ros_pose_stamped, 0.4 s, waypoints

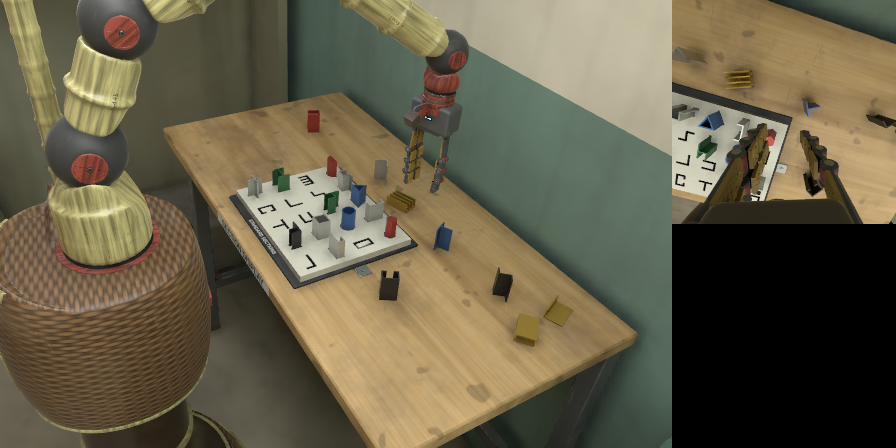R 681 -15 174, -2 0 -100, 44 -90 -1, 46. Base. Camera 70 -939 876, 32 72 -61, 93 -37 4
pose: {position: {x: 0.6812, y: -0.0152, z: 0.1739}, orientation: {x: -0.973, y: -0.229, z: 0.012, w: 0.003}}
gripper: {position: 0.0463}
base: {forward: 0.0000, left: 0.0000, turn_left: 0.000}

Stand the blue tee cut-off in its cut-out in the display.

pose: {position: {x: 0.7296, y: -0.0632, z: 0.1159}, orientation: {x: -0.959, y: -0.284, z: 0.001, w: -0.001}}
